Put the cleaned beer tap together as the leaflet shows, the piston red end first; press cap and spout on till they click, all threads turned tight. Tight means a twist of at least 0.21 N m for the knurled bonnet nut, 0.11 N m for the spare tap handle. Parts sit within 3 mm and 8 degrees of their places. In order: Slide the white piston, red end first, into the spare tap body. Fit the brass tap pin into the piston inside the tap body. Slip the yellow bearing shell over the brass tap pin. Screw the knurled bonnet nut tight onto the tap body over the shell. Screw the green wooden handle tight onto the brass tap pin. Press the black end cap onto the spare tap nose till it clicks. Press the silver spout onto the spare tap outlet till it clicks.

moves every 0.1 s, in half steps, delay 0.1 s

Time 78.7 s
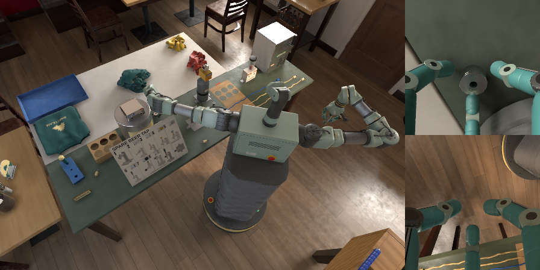C558 R703780456500600500402500521031t500476647i520512647m480512646e733734393 L426842511500600500573500432048t500532646i528484647m472484647e452749455

hold
hold
hold
L504496498
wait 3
Lt500496500i496502500m504502500
Li495503500m505503500
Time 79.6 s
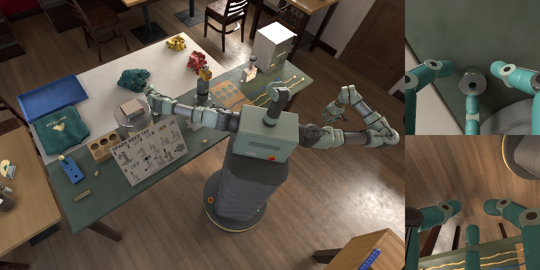C558 R703780456500600500402500521031t500476647i520512647m480512646e733734393 L427842511500600500574500432048t500532646i528484647m472484647e452749455

Lt500496500
Lt500496500i495503500m505503500
Lt500496500i495503500m505503500
Lt500496500i495503500m505503500
Lt500496501i495503500m505503500
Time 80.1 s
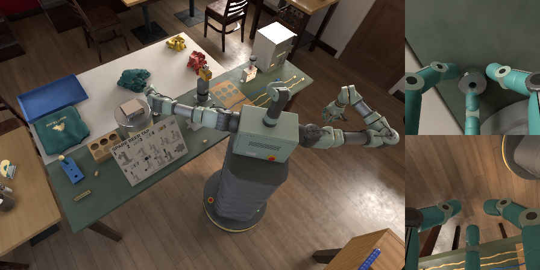C558 R703780456500600500402500521031t500476647i520512647m480512646e733734393 L427842511500600500573500432034t500526646i521488647m479488647e452749455

Lt500496500i499500499m501500499
Lt500499500i498501499m503501499
Lt500494497i491505495m510505495
Lt500489495i483510492m517510492
Lt500485493i479512489m521512488
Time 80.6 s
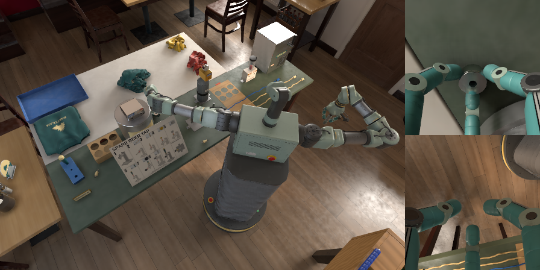C558 R703780456500600500402500521031t500476647i520512647m480512646e733734393 L427842511500600500573500432028t500523646i519489646m482489647e452749455

L500496498m520511489
L500488498i481511490
L502478498
L508462499
L518448498502498500500
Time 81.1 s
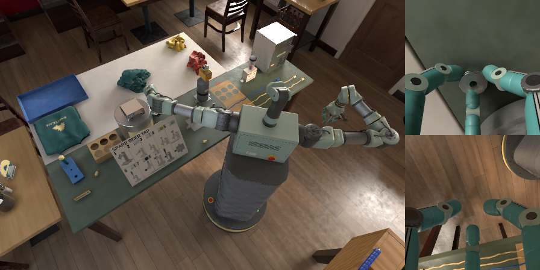C558 R703780456500600500402500521031t500476647i520512647m480512646e733734393 L427841511500600500573500432026t500522646i518490646m482490646e452748455

L540434498500496500500
L562428498500492500500
L585426498500490500500
L599426497500488500500
L607426498500488500500
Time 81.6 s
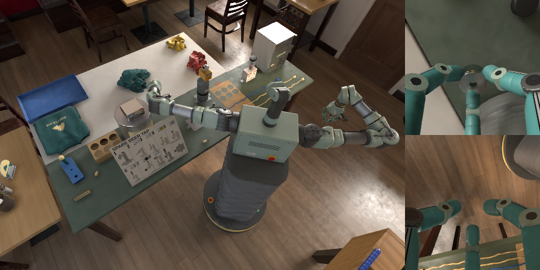C558 R703780455500600500402500521031t500476647i520512647m480512646e733734393 L436828511500600500576500435026t500522646i518490646m482490646e449741448

L611426496500488500500
L611426498500486500500
L611426496500486498500
L609426498500486498500
L609428496498486498500
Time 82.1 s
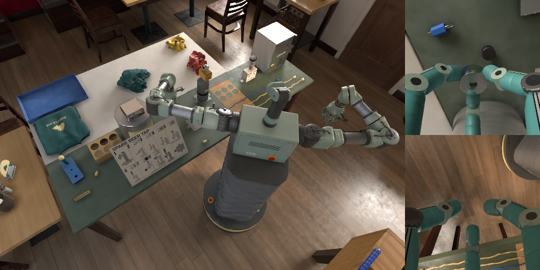C558 R703780456500600500402500521031t500476647i520512647m480512646e733734393 L460812511499600501582501443026t500522646i518490646m482490646e447736444

L609428498498486500500
L611428498498486500500
L609428498500488500500
Re500502502 L609428498500488498500e519504556
L601432497500488498500e521502558
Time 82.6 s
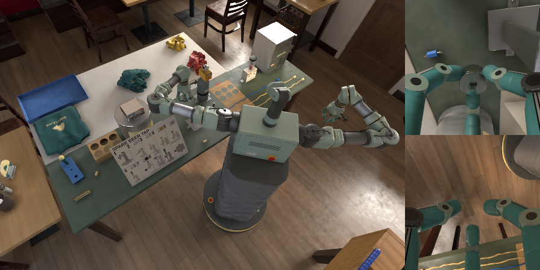C558 R703780456500600500402500521031t500476647i520512647m480512646e733734393 L486795511500600500587500452026t500522646i518490646m482490646e450738452

L589440496500488500500e523496560
L567454496500490500500
L547468496
L524482498
hold
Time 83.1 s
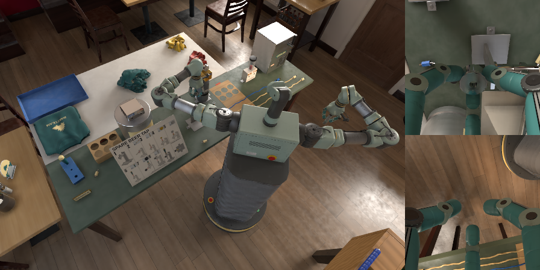C558 R703780456500600500402500521031t500476647i520512647m480512646e733734393 L502785510500600500591500458026t500522646i518490646m482490646e453737460

hold
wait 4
L498498498
hold
hold
B496500498
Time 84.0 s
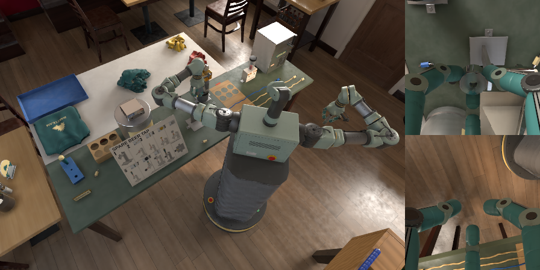C558 R703780455500600500402500521031t500476647i520512647m480512646e733734393 L503785510500600500591500458026t500522646i518490646m482490646e454737461

B485499494
Lm520509489 B469499487
B455499482
B445498478
B442498477
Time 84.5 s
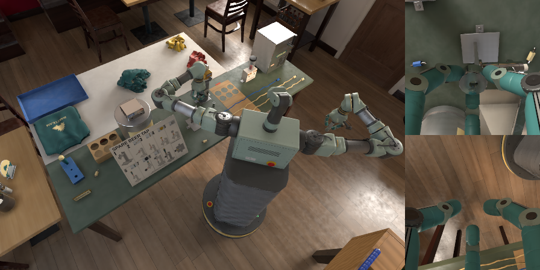C558 R703780433500600500403500526031t500476647i520512647m480512646e729734368 L505785498500600500589500454026t500522646i518490646m482490646e453737449

B446498478
B457499482
B471499488
B488500494
hold
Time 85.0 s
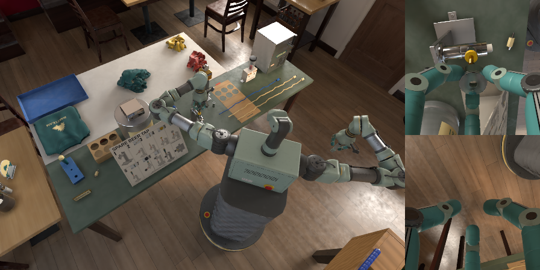C558 R700780406500600500405500531031t500476647i520512647m480512646e724734343 L507784482500600501586500449026t500522646i518490646m482490646e453737439

hold
hold
hold
hold
hold
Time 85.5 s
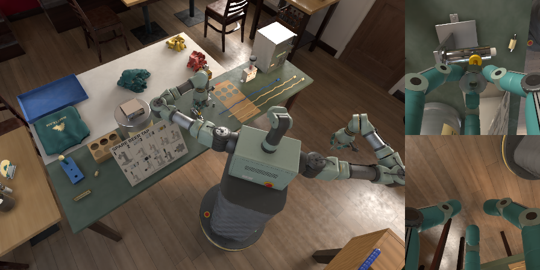C558 R701780408500600500405500531031t500476647i520512647m480512646e724734343 L507785483500600500586500449026t500522646i518490646m482490646e453737439

L500498498
hold
hold
hold
hold
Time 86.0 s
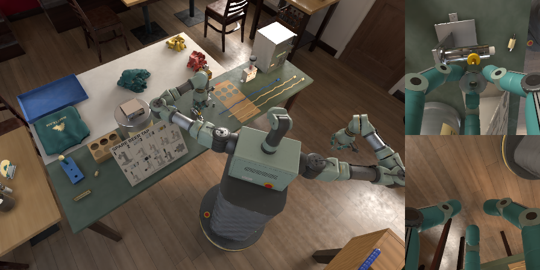C558 R701780408500600500405500531031t500476647i520512647m480512646e724734343 L507785483500600500586500449026t500522646i518490646m482490646e453737439

L498500494
L496504494500500498500t500485493i481510490m519510490
L496514496
L494522496500500496500
L496530496
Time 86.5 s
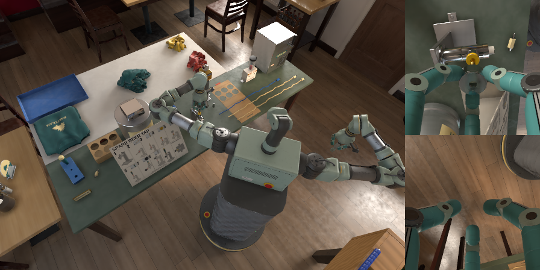C558 R701780408500600500405500531031t500476647i520512647m480512646e724734343 L507787483501600500586499449026t500522646i518490646m482490646e452737438

L498534496500500498500
L500534498
L500532498
L500524498
L500516498
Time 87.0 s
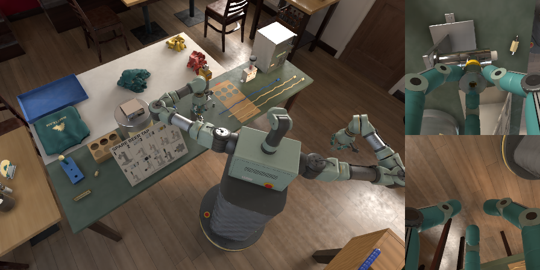C558 R701780408500600500405500531031t500476647i520512647m480512646e724734343 L507795483502600500586498449026t500522646i518490646m482490646e452739437

L498508498
hold
hold
hold
L500496498
L500500498500518500500
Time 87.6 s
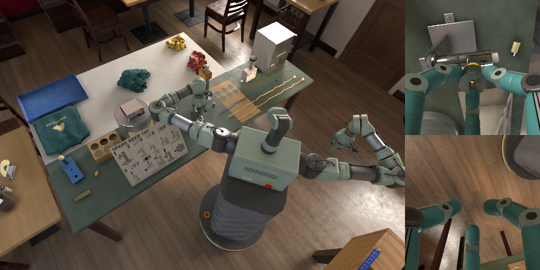C558 R701780408500600500405500531031t500476647i520512647m480512646e724734343 L506796483502600500586498449026t500522646i518490646m482490646e452739437

L500510500500562500500
L500518500500606500500
L500518500500632500500
L502512498500640500500
L502510498500642500500
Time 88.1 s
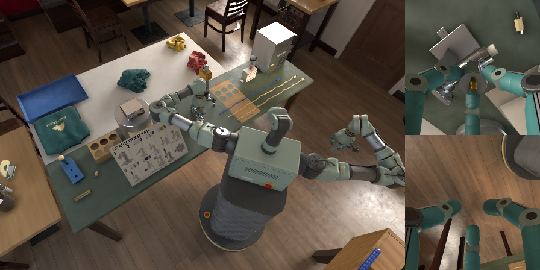C558 R701780408500600500405500531031t500476647i520512647m480512646e724734343 L507799483501600499531498405026t500522646i518489646m482490646e452741438

L502508498500642500500
L500504498500642500500
L500502498500642500500
L500500498502642502500
L500500498502644502500
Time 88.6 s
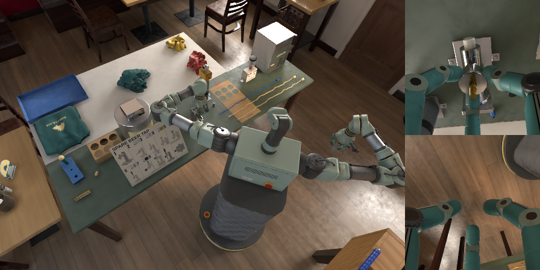C558 R701780408500600500405500531031t500476647i520512647m480512646e724734343 L507800483499600498431498427026t500522646i518489646m482490646e453743439

L500500498500644500500
L500500498498644500500
L500500498500642500500
L500500496500642500500
L500500496500642500500
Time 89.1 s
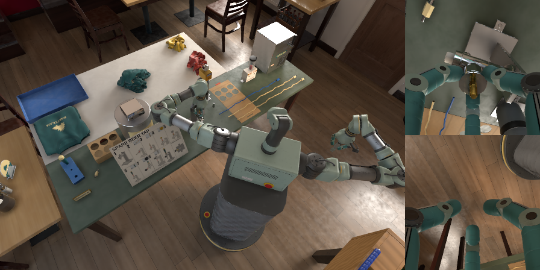C558 R701780408500600500405500531031t500476647i520512647m480512646e724734343 L507800483498600500403498526026t500522646i518489646m482490646e453744438

L500500496500642502500
L498500496500642502500
L498500496500642500500
L498500496500644500500
L498500496500644500500
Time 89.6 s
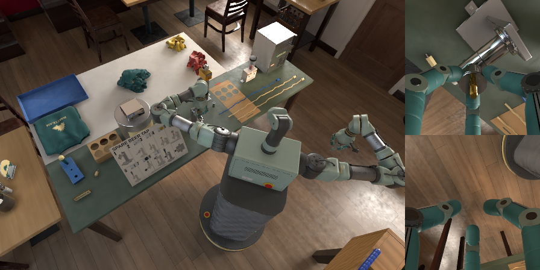C558 R701780408500600500405500531031t500476647i520512647m480512646e724734343 L507801482499600502477498597026t500522646i518489646m482490646e453745437

L498500496500644500500
L498500496500642500500
L496500498500642500500i482511491m520509490
L496500498500642500500
L496500498500642500500
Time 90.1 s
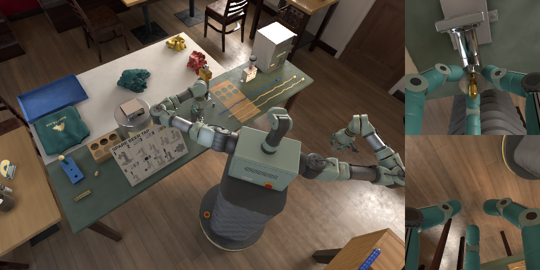C558 R701780408500600500405500531031t500476647i520512647m480512646e724734343 L507801482501600502574498567026t500522646i518489646m482490646e452746436

L498500498500624500500
L498500498500582500500
hold
hold
hold
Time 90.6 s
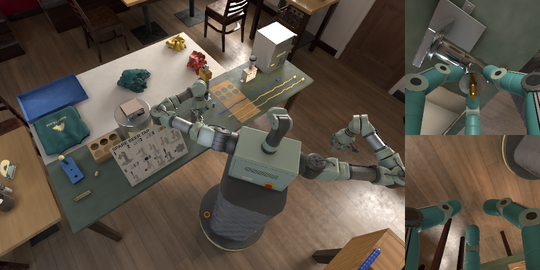C558 R701780408500600500405500531031t500476647i520512647m480512646e724734343 L507801482502600501599498516026t500522646i518489646m482490646e452747436

hold
Lt500491496i489507495m513505495
Lt500498499i498501499m502501499
Lt500501500i501499500m499500500
Lt500502500i502499500m498499500
Lt500503500i503498500m497498500
Lt500503500m497498500
hold
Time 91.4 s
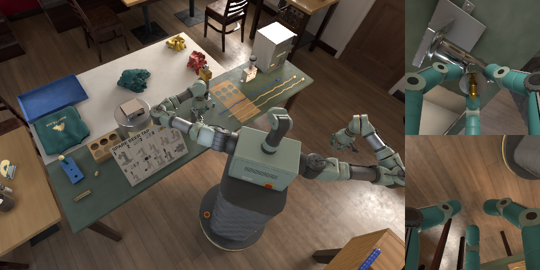C558 R701780408500600500405500531031t500476647i520512647m480512646e724734343 L507801482502600501599498516033t500525646i521488647m479489647e452748436

Li502499500m497498500
L500498498500482500500i502499500
L500496498500440502500
L502496500498398502500
L502496500498372502500
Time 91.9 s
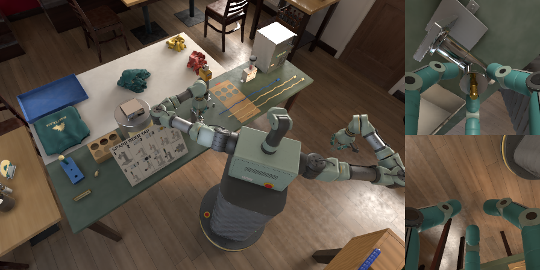C558 R701780408500600500405500531031t500476647i520512647m480512646e724734343 L507801482501600501594499535038t500527646i524486647m476487647e452747436

L500498498498364500500
L500498498500362500500
L498498498500362500500
L500498498500362500500
L500498498500362500500t500501501
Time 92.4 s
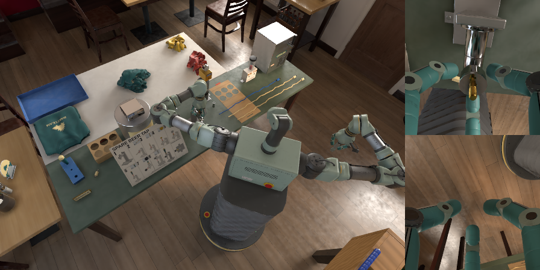C558 R701780408500600500405500531031t500476647i520512647m480512646e724734343 L507801482500600500509500600039t500527646i524486647m476486647e453746437

L500498498500360500500
L500498498500362500500
L498498498500362500500
L498498498500362500500
L498496498500360500500
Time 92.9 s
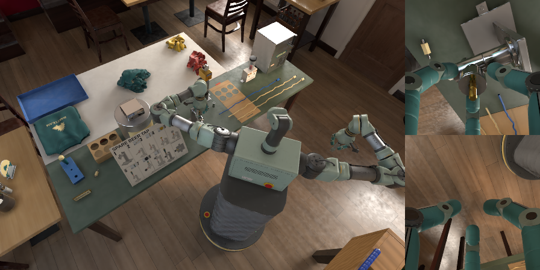C558 R701780408500600500405500531031t500476647i520512647m480512646e724734343 L507801482500600500425500566039t500528647i524486647m476486647e453745438

L500498498500360500500
L500498498500362500500
L500498498500362500500
L500496498502362500500
L500496498502362500500
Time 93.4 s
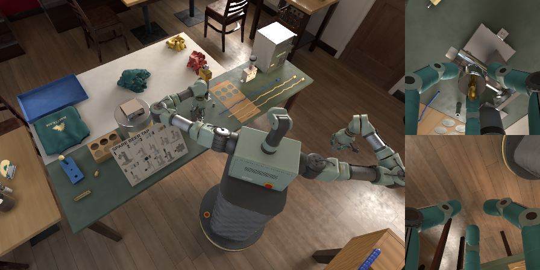C558 R701780408500600500405500531031t500476647i520512647m480512646e724734343 L507801483500600500409500458039t500528647i524486647m476486647e453743438

L498498498500362500500
L498498498500362498500
L498498498500362498500
L500498498500362500500
L500498498500362500500
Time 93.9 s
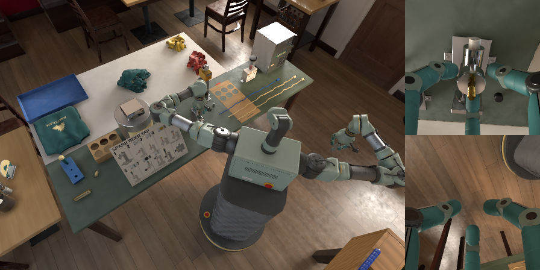C558 R701780408500600500405500531031t500476647i520512647m480512646e724734343 L507801482500600500480500402039t500528647i524486647m476486647e452742437

L500498498500360500500
L500498498502360500500
L500498498500362500500
L500498498500362500500
L500496498500380500500
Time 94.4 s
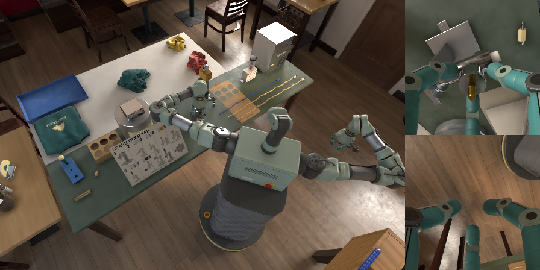C558 R701780408500600500405500531031t500476647i520512647m480512646e724734343 L507801482500600500581500441039t500528647i524486647m476486647e452741438

L500498498500422500500
L500498498502464500500
hold
hold
hold
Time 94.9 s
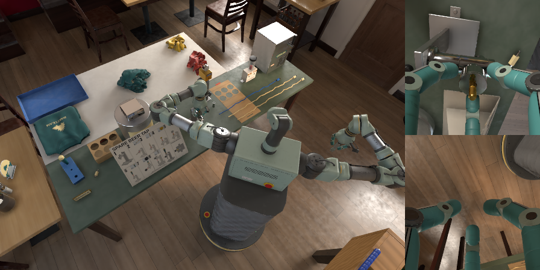C558 R701780408500600500405500531031t500476647i520512647m480512646e724734343 L507801483500600501596501473039t500528647i524486647m476486647e452741438

Lt500494500i496503500m505502500
hold
Lt500494500i495503500m505502500
Lt500499500i495502500m505503500
Lt500499499i498501500
Lt500493497i494503497m506504497
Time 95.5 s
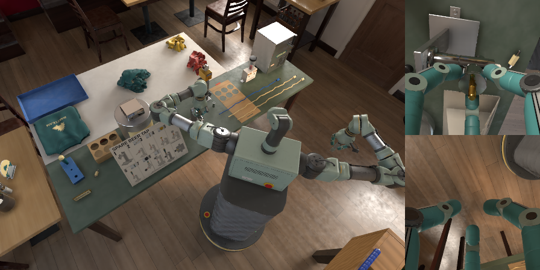C558 R701780408500600500405500531031t500476647i520512647m480512646e724734343 L507801483500600501596500472028t500523647i519489647m481489647e452741438

Lt500487495i487508493m513508493
Lt500482493i480511489m519511489
L498498498500518500500
L498496498500560500500t500484493
L498496498500602500500i482511490
L498496498500628500500
L498498498500636500500
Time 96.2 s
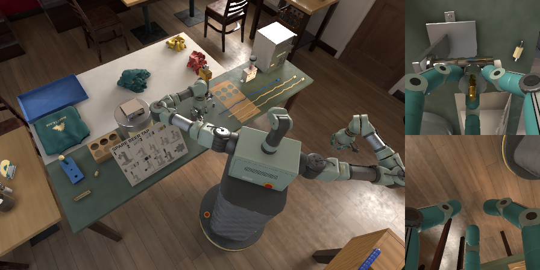C558 R701780408500600500405500531031t500476647i520512647m480512646e724734343 L507801483500600500584500446026t500521647i518489646m482489646e452741438

L498498498500638500500
L498496498500638500500
L498496498500638500500
L498498498500640500500
L498496498500640500500
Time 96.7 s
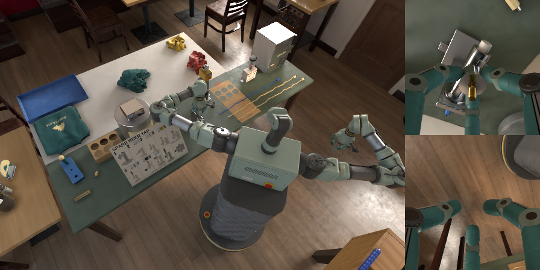C558 R701780408500600500405500531031t500476647i520512647m480512646e724734343 L507801482500600500497500400026t500521647i518489646m482489646e452742437

L498496498502640500500
L498496498502638500500e502496504
L498498498502638500500i483513490
L498496498500638500500
L498496498500638500500
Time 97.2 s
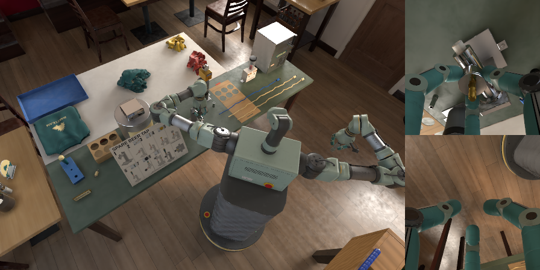C558 R701780408500600500405500531031t500476647i520512647m480512646e724734343 L507801482501600500412501452026t500521647i518489646m482489646e452742437

L498498498500638500500
L498498498500638500500
L498496498502640500500
L498496498502640500500
L498496498502640500500
